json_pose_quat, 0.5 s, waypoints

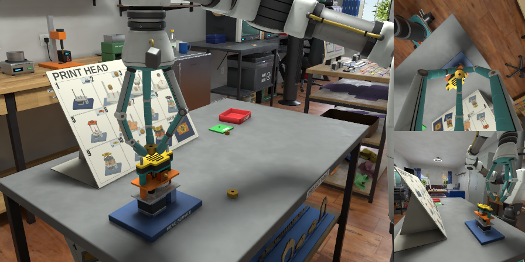R 405 271 175, 1 0 -100, 89 45 1, 19, tips 0 -15 198, 14 8 199, -14 8 199. Base. Camera -46 624 415, 65 -68 -34, -72 -69 0
{"arm": {"position": [0.405, 0.271, 0.175], "rotation": [0.003, 0.523, 0.852, 0.003], "gripper": 0.019, "thumb": [0.000, -0.015, 0.198], "index": [0.014, 0.008, 0.199], "middle": [-0.014, 0.008, 0.199]}, "base": [0.000, 0.000, 0.000]}

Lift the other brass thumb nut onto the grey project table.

{"arm": {"position": [0.325, 0.276, 0.073], "rotation": [0.001, 0.906, 0.424, 0.001], "gripper": 0.004, "thumb": [0.000, 0.000, 0.194], "index": [-0.005, -0.002, 0.191], "middle": [0.007, -0.005, 0.190]}}
